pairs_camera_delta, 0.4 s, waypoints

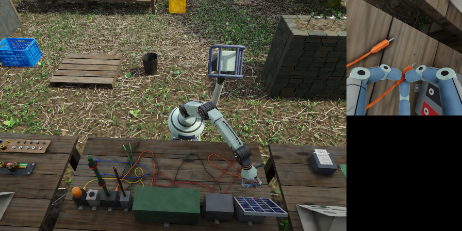R 486 423 1384, 38 83 40, -26 51 -82, 9, tips 0 -14 132, 9 5 131, -12 7 132. Base. Camera 1359, 0 -67 -74

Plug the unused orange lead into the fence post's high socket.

position x=-84 y=-34 z=-8 rotation rx=-1.2 ry=+10.0 rz=+9.5 grip=-9 thumb thumb_x=+0 thumb_y=+6 thumb_z=-4 index index_x=-2 index_y=-1 index_z=-1 middle middle_x=+7 middle_y=-7 middle_z=-7 | base forward=+0 left=+0 turn_left=+0.0
